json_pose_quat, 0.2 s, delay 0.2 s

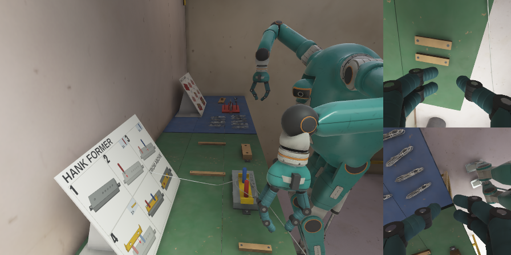R 300 -222 190, 0 1 -100, -94 34 0, 16, tips 0 -17 145, 12 16 147, -12 16 147. L 363 704 105, 11 16 -98, -99 -8 -12, 24, tips 0 21 146, 12 -20 147, -12 -20 147. Base. Camera 488 1163 494, 14 -93 -33, -99 -14 -3
{"right": {"position": [0.300, -0.222, 0.190], "rotation": [0.001, -0.573, 0.820, 0.002], "gripper": 0.016, "thumb": [0.000, -0.017, 0.145], "index": [0.012, 0.016, 0.147], "middle": [-0.012, 0.016, 0.147]}, "left": {"position": [0.363, 0.704, 0.105], "rotation": [0.097, -0.734, 0.672, 0.014], "gripper": 0.024, "thumb": [0.000, 0.021, 0.146], "index": [0.012, -0.020, 0.147], "middle": [-0.012, -0.020, 0.147]}, "base": [0.000, 0.000, 0.000]}

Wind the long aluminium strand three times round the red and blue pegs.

{"right": {"gripper": 0.017, "middle": [-0.012, 0.016, 0.146]}, "left": {"position": [0.337, 0.761, 0.078], "rotation": [0.104, -0.810, 0.577, 0.015], "middle": [-0.012, -0.020, 0.146]}}
